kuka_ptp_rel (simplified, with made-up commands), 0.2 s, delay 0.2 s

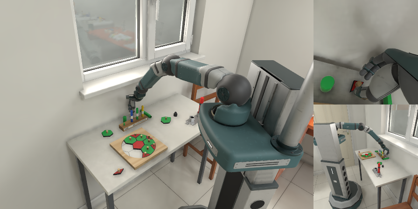R joints 63 88 50 13 17, 405 -610 46, 11 17 -98, 23 -96 -14, 26, tips 15 26 124, 24 67 125, 7 67 125. Torso joints 791. Base. Camera 418 620 859, -13 -84 -52, -99 12 4

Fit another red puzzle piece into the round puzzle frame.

PTP_REL {A1 -0.02, A2 0.77, A3 -0.89, A4 0.13, A5 0.02}
GRIP(15.6)
SET_thumb({thumb_x 0.0, thumb_y 3.0, thumb_z 0.0})
SET_index({index_x 0.0, index_y -2.0, index_z 0.0})
SET_middle({middle_x 0.0, middle_y -2.5, middle_z 0.0})
